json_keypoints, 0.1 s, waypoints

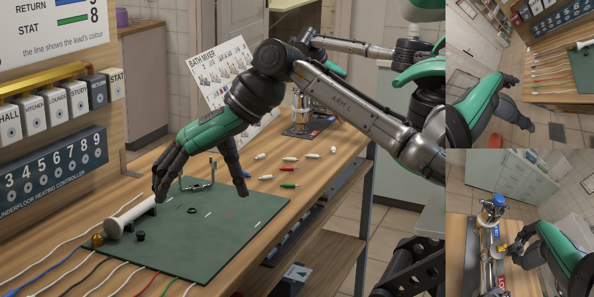R 499 -596 105, -1 -1 -100, -58 -81 1, 26, tips 14 26 124, 24 67 125, 6 67 125, -9 42 57, -22 42 51. L 312 494 273, 1 0 -100, -88 -47 -1, 96, tips 15 12 123, 21 -106 124, 4 -106 125, -13 -107 122, -28 -104 102. Base. Camera -103 1175 648, 45 -81 -36, -87 -49 0
{"right": {"points": [500.4, -595.3, 224.6, 512.7, -577.1, 104.4, 485.9, -614.8, 104.9], "thumb": [14.1, 25.9, 124.1], "index": [23.9, 67.2, 125.0], "middle": [5.8, 67.1, 124.6], "ring": [-9.5, 41.8, 56.6], "little": [-21.8, 41.5, 51.4]}, "left": {"points": [310.8, 494.0, 393.3, 260.8, 466.4, 272.8, 362.9, 521.5, 273.8], "thumb": [15.0, 12.0, 123.1], "index": [21.1, -105.7, 124.2], "middle": [4.0, -106.2, 125.3], "ring": [-12.5, -106.9, 121.5], "little": [-28.1, -104.4, 102.2]}, "base": [0.0, 0.0, 0.000]}

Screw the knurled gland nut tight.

{"right": {"points": [500.6, -596.1, 224.3, 513.0, -576.0, 104.2, 486.7, -616.6, 104.4], "thumb": [13.6, 24.8, 124.1], "index": [23.9, 68.8, 125.1], "middle": [5.8, 68.2, 124.5], "ring": [-9.1, 41.4, 57.1], "little": [-21.3, 41.1, 51.7]}, "left": {"points": [310.8, 493.6, 393.7, 260.9, 466.0, 273.2, 363.0, 521.1, 274.1]}, "base": [-0.1, -0.7, 0.000]}
